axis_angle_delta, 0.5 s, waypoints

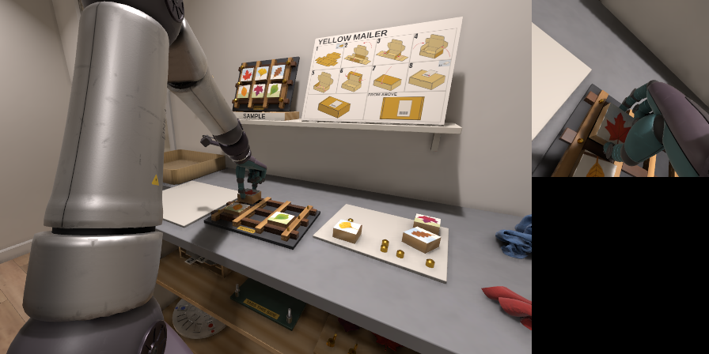R 544 299 883, 0 -1 -100, 97 22 -1, 33, tips 15 14 124, 15 80 125, 7 45 62, -10 42 56, -22 42 51. Base. Camera 46 -220 1153, 71 64 -30, 67 -75 -1

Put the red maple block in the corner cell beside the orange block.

position: 0.1 0.1 -0.8; rotation: -0.98 -0.19 0.11 3.9; gripper: 1.8; thumb: 0.1 1.8 -0.3; index: 0.2 -1.8 -0.3; middle: 0.0 0.0 0.0; ring: 0.0 0.0 0.0; little: 0.1 0.0 0.0
base: 0.0 0.0 0.0
